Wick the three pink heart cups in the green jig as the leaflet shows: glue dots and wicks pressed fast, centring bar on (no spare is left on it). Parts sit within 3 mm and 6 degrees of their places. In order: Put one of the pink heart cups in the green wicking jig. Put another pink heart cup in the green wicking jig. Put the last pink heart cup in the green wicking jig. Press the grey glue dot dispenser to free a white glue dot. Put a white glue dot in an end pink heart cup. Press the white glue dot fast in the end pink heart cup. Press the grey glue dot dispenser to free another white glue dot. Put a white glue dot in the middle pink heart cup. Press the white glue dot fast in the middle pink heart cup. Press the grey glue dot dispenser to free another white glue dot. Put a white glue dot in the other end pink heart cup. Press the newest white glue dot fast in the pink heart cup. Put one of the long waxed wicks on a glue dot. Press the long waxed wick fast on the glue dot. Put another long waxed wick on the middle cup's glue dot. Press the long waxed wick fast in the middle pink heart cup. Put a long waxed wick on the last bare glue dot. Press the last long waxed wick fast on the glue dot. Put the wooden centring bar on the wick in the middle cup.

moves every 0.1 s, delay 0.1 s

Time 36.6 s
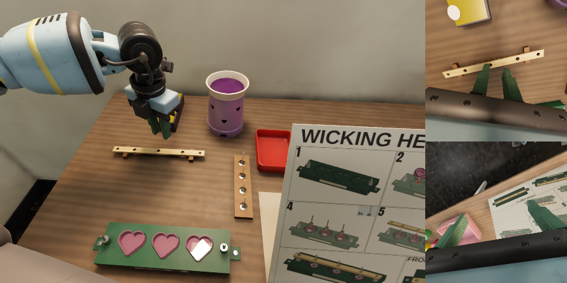C548 R608539243501600501404500526110e624502170 L465597348500600499588500452024e399539309 E516548

L490500560502493500500e522498509
L492500559502493500500
L494501553501494500500
L496502545501496500500
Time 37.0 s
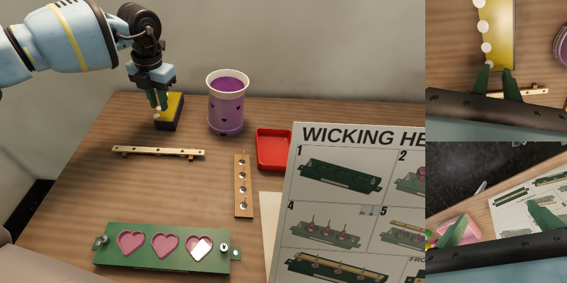C548 R608538243500600501404500526110e623502170 L460596373500600499592500462024e411538313 E516548

L498503539501497500500
L500505529501497500500
L501505519
L501503509
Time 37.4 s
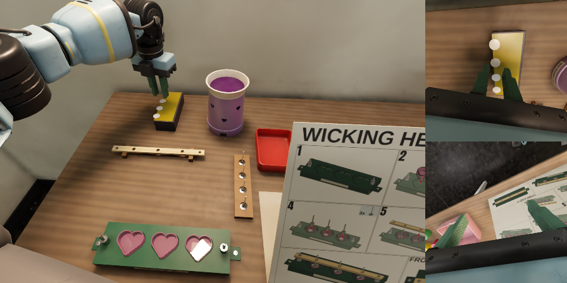C548 R608538243501600500404500526110e623502169 L459598386501600500594499465024e426540316 E516548

hold
hold
L501500500
L501501500
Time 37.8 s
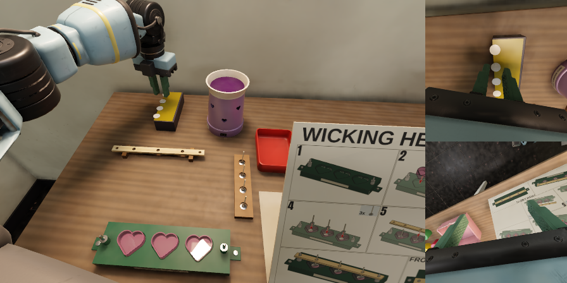C548 R608538243500600500404500526110e623502170 L459598387500600500594500465024e427540316 E516548

L500505499
L499510498
L499512499500499500500
L500512500
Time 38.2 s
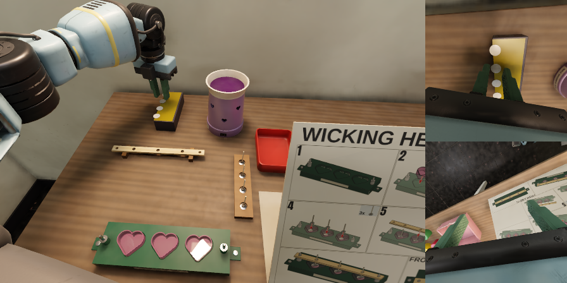C548 R608538243500600500404500526110e623502170 L459601386500600500594500466024e426541316 E516548

L501510500
L501507500
hold
hold
